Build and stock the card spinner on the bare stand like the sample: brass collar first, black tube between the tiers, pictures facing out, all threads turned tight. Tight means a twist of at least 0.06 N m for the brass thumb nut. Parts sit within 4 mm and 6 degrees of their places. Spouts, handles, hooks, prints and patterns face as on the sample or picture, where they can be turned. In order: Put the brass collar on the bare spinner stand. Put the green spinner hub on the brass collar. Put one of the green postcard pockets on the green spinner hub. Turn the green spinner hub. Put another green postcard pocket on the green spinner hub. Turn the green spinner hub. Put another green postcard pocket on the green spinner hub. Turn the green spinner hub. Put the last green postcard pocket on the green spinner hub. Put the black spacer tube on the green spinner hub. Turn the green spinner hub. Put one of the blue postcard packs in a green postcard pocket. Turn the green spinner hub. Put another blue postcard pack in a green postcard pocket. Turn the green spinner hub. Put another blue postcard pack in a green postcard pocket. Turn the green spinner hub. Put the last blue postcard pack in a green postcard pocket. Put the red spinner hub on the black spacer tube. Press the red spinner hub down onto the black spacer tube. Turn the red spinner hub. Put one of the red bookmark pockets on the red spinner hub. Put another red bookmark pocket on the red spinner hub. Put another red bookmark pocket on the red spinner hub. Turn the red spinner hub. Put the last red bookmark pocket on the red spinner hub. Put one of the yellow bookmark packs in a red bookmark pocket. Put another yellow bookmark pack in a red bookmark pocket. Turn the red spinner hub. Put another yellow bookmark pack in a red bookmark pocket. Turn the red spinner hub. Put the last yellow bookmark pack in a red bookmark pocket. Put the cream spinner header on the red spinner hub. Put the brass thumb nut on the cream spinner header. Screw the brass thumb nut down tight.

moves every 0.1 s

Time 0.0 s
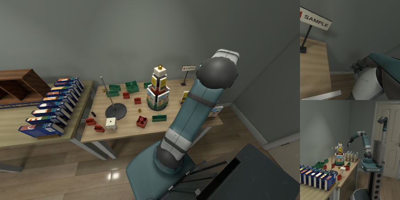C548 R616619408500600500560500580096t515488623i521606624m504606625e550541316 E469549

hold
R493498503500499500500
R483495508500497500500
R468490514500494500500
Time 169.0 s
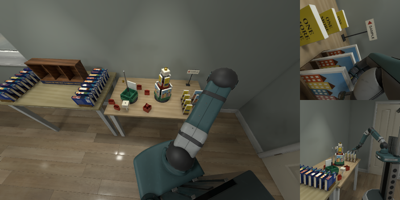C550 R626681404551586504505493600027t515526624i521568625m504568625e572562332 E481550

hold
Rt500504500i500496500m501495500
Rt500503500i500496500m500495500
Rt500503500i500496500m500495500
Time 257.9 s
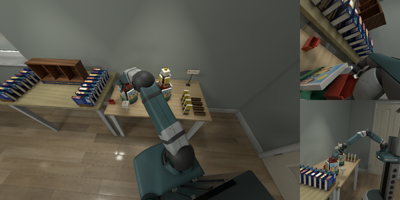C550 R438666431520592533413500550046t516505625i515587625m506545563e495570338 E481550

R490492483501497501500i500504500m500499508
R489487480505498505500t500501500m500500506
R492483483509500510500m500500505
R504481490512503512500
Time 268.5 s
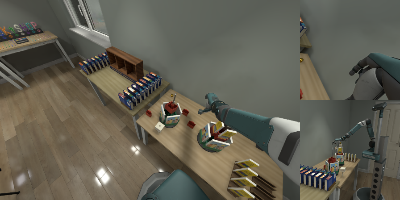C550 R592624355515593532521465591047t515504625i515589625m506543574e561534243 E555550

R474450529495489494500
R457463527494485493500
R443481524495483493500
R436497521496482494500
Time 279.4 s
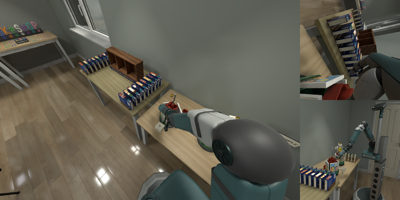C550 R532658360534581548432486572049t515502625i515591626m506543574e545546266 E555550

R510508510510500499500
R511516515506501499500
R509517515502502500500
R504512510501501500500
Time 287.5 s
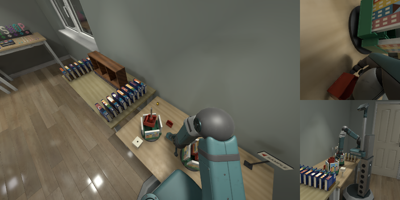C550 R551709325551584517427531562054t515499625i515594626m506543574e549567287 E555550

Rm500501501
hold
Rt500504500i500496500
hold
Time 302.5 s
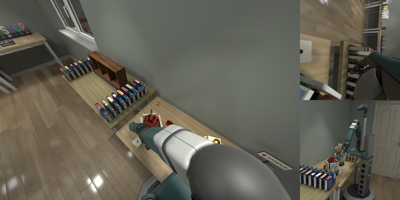C550 R485659329522576561403511522053t515500624i515593625m506543574e530540252 E555550

R552487473498507499500
R555489473497509499500
R559492475496511498500
R561495479495512498500
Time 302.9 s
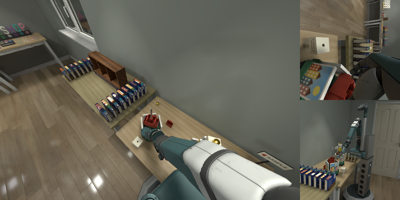C550 R508654318530578555406513533053t515500624i515593625m506543574e542533239 E555550

R562500493494515498500
R560504509494517498500
R554509530493517498500
R546513545493515498500
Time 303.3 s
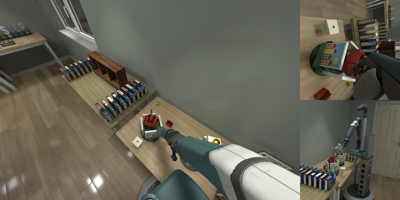C550 R531656320542581540416519551053t515500624i515593625m506543574e547533239 E555550

R537519553494512499500
R531525555495510499500
R525531554495508499500
R520537551495506500500
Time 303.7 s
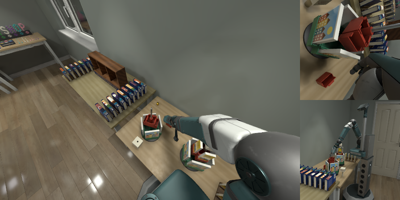C550 R543666341548584525425525561053t515500624i515593625m506543574e548542260 E555550

R513544546496504500500
R507548539496502500500
R499547528496500500500
R494541517497499500500
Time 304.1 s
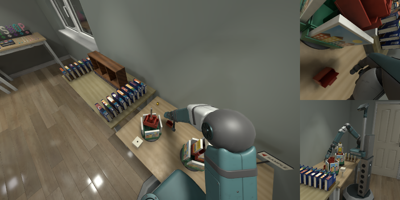C550 R546684356549585517427529562053t515500624i515593625m506543574e548558280 E555550

R492531509498499500500
R492520504499499500500
R495510501
hold
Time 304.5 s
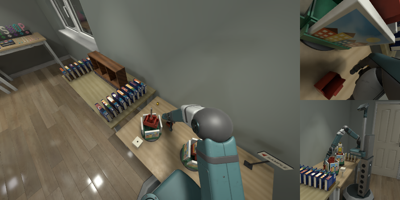C550 R544694358549586516427531561053t515500624i515593625m506543574e546565286 E555550

hold
hold
R502505498500501500500
R505512495
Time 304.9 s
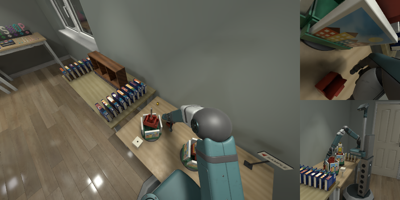C550 R544695358549586516427531561053t515500624i515593625m506543574e546566286 E555550

R504518496499501500500
R502520498
R500521500
R500522500
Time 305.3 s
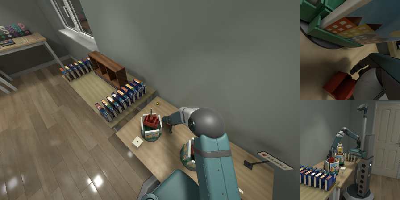C550 R545704357549586514427531561053t515500624i515593625m506543574e546571290 E555550

R500519500
R500514500
R500508499
hold
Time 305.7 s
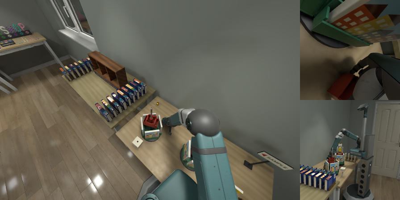C550 R545709357549586515427531561053t515500624i515593625m506543574e546576293 E555550

hold
hold
Rt500506500i500495500
hold
Rt500505500i500495500
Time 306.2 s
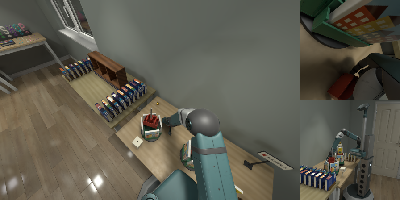C550 R545709357549586515427531561047t515504624i515589625m506543574e546576293 E555550

Rt500505500i500495500
Rt500505500i500495500
Rt500501500i500495500
Rt500499500i500495500
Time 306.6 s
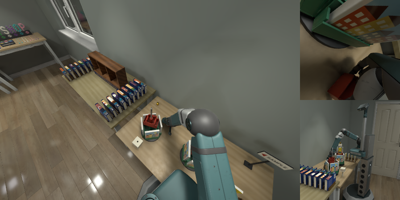C550 R545709357549586515427531561041t515507624i515584625m506543574e546576293 E555550

Ri500495500
Rt500505500
Rt500512500i501493500m500500497
R500499500t500517499i501489499
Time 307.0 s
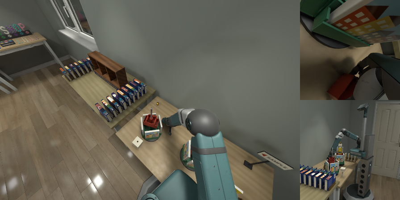C550 R545709357549586515427531561040t515507624i515581625m506543574e546576293 E555550

R500494500t500515499m500500497
R501486499t501515499i501486498m500500497
R506472490500501500500t501513499m500500497
R510462480500502500500m500500497
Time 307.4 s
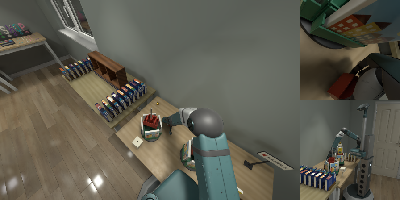C550 R546703355549586514428531562038t515510624i515582625m506543569e547570289 E555550

R513457468500503500500m500500497
R514457459
R510458453i501486499m500500497
R504458451
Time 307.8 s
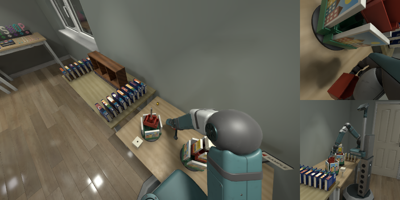C550 R550685340549586514429531564038t515510624i515582625m506543566e549552275 E555550

R495458451500498500500
R487459453500496500500m500501498
R475461459499492500500
R463463468499489500500
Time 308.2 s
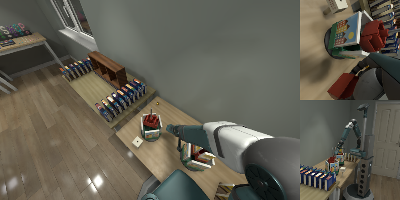C550 R545668321548586517425530559038t515510624i515582625m506544563e548537252 E555550

R452467481499486500500
R444470491499485500500
R440475500499484500500
R437481507499485500500
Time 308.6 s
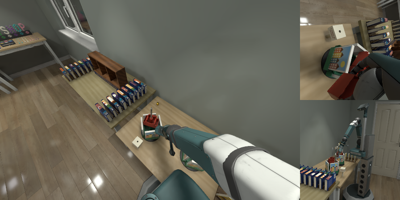C550 R524655316544586527415531542038t515510624i515582625m506544563e545533239 E555550

R436489513500486500500
R439498517500488500500
R454512520500493501500
R471522521500497501500
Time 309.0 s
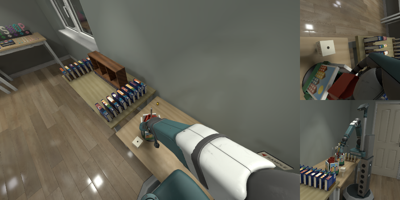C550 R502654323540586533409531528038t515510624i515582625m506544563e537536246 E555550

R486523517
R496517510500500500500
R500509504
hold
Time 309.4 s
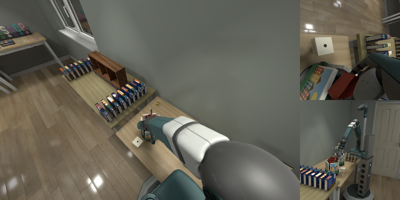C550 R499662328540586532409532527038t515510624i515582625m506544563e533541254 E555550

R500500500501500501500
hold
hold
R501500503500501500500
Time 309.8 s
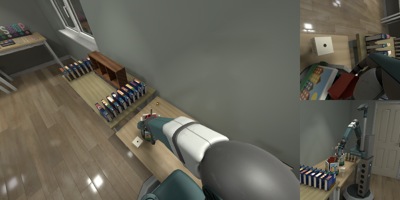C550 R499662328539586533409531528038t515510624i515582625m506544563e533541254 E555550

R502501506
R502501507500501500500
R503501507500501500500
R503501507500502500500
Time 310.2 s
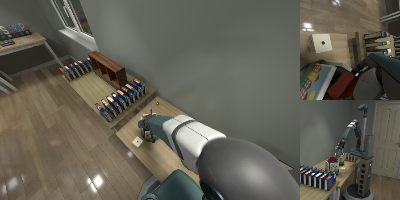C550 R499662331540586533410531529038t515510624i515582625m506544563e533542256 E555550

R503502507
R501504504
R500506501
R500508501
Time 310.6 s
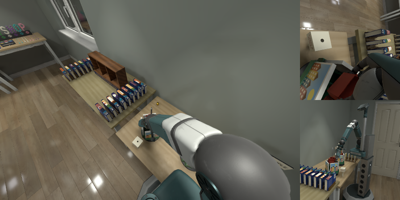C550 R500664332540586532410531530038t516510624i515582625m506544563e532543258 E555550

R500510501
R500510501
R500509501
hold
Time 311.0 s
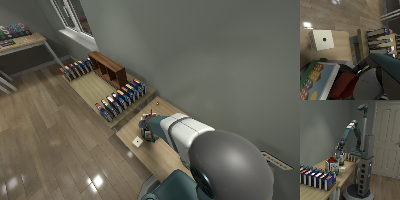C550 R500668332540586532410531530038t516510624i515582625m506544563e531544260 E555550

hold
hold
hold
Rt500507500i500493500
R501500500t499500500i500499500
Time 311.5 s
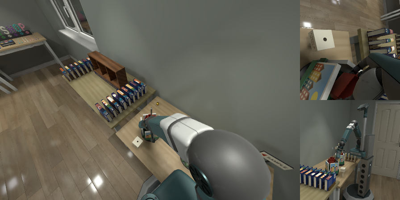C550 R500668332540586532410531530039t517510624i515583626m506544563e531545260 E555550

R501499500t500498500i500502500
R501498500t500496500i500504500
R501497500
R500496497
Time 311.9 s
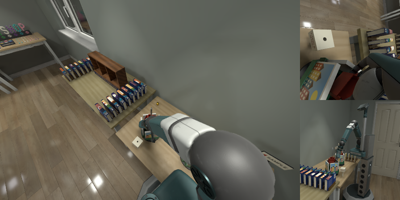C550 R500667332540586532410531530045t516506624i515586626m506544563e531544259 E555550

R497492490500498500500i500501500m500499504
R493487483501497500500t499500500m500500506
R487478482503494501500m500500506
R485473487506492501500m500500506
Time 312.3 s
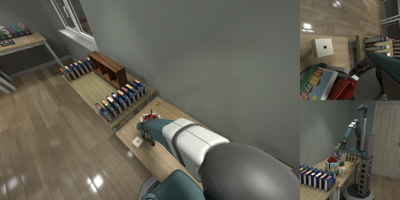C550 R496660326537585537408529526045t516506624i515587626m506544569e533540253 E555550

R495485500508495502500m500500505
R509503513507500502500m500500504
R514516517504503501500
R511519512502503500500
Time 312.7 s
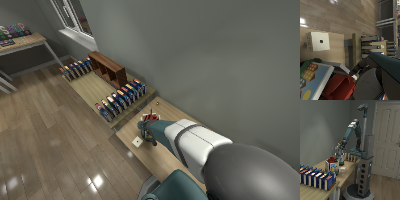C550 R499662330536582544407525527045t515506624i515587626m506544574e534540253 E555550

R509513503502502501500
R508505497503501501500
R507501494504501502500
R505501494505500502500
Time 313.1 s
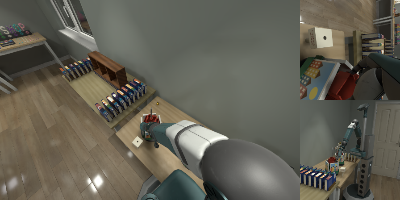C550 R502664330534581547407522530045t515506624i515587626m506544574e534541255 E555550

R504501494505500502500
R505501494505500502500
R505501494505501503500
R505502494504501503500
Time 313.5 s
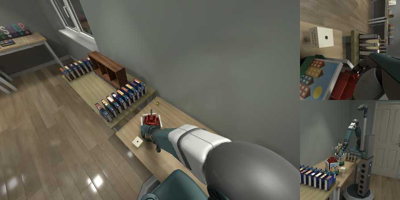C550 R503665328532579553407516532045t515506624i515587626m506544574e534540254 E555550

R505502495504501502500
R506502495504500502500
R505501495504500502500
R504500495504500502500
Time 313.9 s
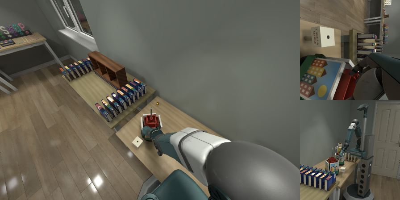C550 R505665326530576557406512533045t515506624i515587626m506544574e535540254 E555550

R499494493502499501500
R495487489501498500500
R493484489500497500500
R495487490500498500500
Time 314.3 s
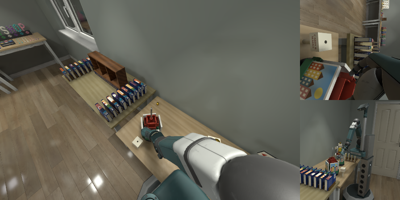C550 R503660322528576559405511531045t515506624i515587626m506544574e536538249 E555550

R497493495500499500500
R499497498
hold
hold
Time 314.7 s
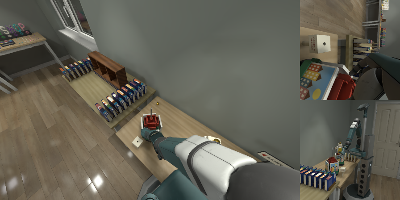C550 R503659321527576559405510530045t515506624i515587626m506544574e537536246 E555550

R503488499500501500500
R508475499500503501500
R518459498499506502500
R529450497499510503500
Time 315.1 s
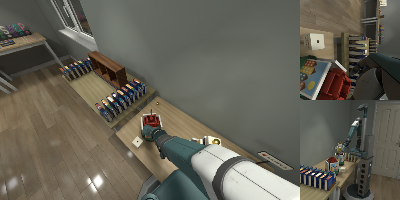C550 R508647320529577557407509536045t515506624i515587626m506544574e543533237 E555550

R540448498499513504500
R548453499499516504500
R556461501498518504500
R561468502499520503500
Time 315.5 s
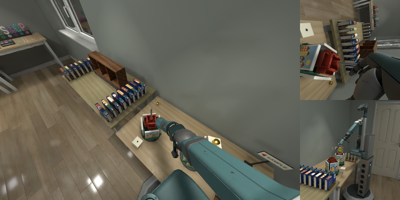C550 R528629320536580548417504556045t515506624i515587626m506544574e553530215 E555550

R566475502499521503500
R569481502500523503500
R572487501500523503500
R573491500500524503500
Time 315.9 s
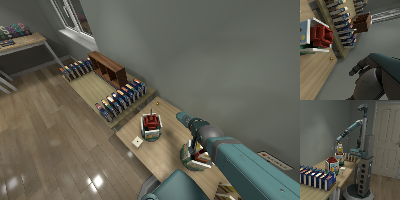C550 R555621320545582535438500579045t515506624i515587626m506544574e554531205 E555550

R573496497500524503500
R573500495501523503500
R573504492501523502500
R573507489501523502500
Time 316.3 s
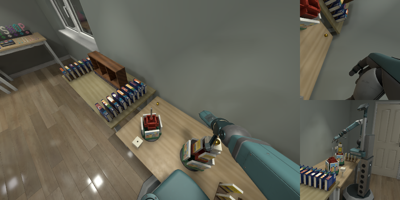C550 R583622317549585520467497594045t515506624i515587626m506544574e551530207 E555550

R572511485501523502500
R571513481502522502500
R568516478502521502500
R566518474502521502500
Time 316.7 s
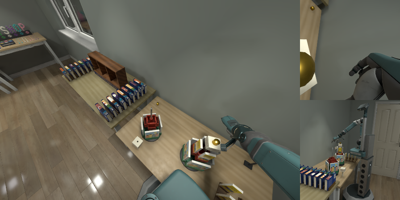C550 R610628310549587506498494600045t515506624i515587626m506544574e552530215 E555550

R564521470502521502500
R561524466502520501500
R557527462502520501500
R554530458502520502500
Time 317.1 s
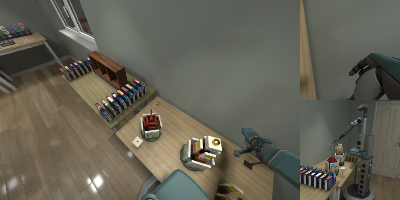C550 R633638296546588496526491596045t515506624i515587626m506544574e559530224 E555550

R549532455502520501500
R544534453503519501500
R536538450503518501500
R530540450503518501500
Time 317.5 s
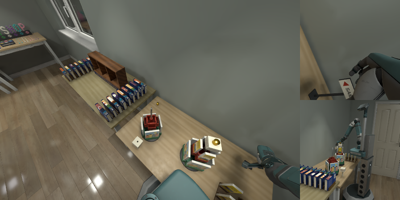C550 R649652278542590488551488585045t515506624i515587626m506544574e572533230 E555550

R521538454503516501500
R512534460503513501500
R505526469502509500500
R502518479501506500500
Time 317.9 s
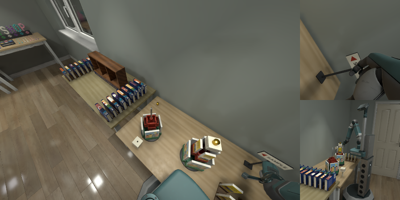C550 R653665264538591485564486575045t515506624i515587626m506544574e585538233 E555550

R501509489
hold
hold
hold
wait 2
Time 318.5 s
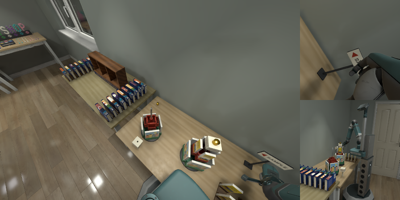C550 R653666262538591484566486574045t515506624i515587626m506544574e588539233 E555550

B498500500
B491500502
B480500504
B469500507
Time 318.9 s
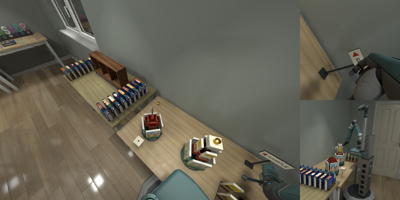C550 R653666262538591484566486574045t515506624i515587626m506544574e587539233 E554550

B460500509
B451499511
B444499512
B438499512
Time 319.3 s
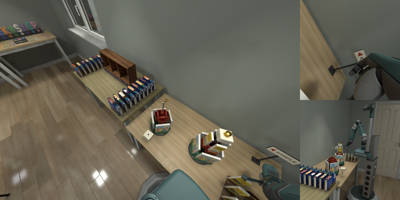C550 R653666262538591484566486574045t515506624i515587626m506544574e587539233 E555550

B433499512
B430499514
B429499514
B431499514
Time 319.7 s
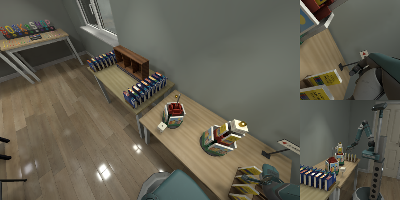C550 R653666262538591484566486574045t515506624i515587626m506544574e588539233 E555550

B433499514
B437499513
B442499511
B449500509
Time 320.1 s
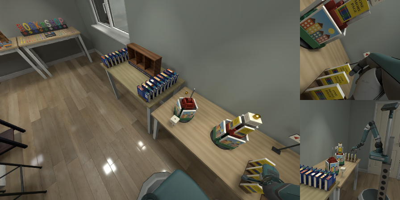C550 R653666262538591484566486574045t515506624i515587626m506544574e588539233 E555550

B457500508
B467500508
B477500506
B488500503
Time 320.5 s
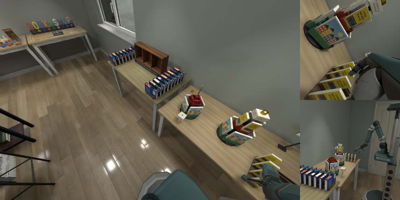C550 R654666262538591484566486574045t515506624i515587626m506544574e588539233 E555550

hold
hold
hold
hold
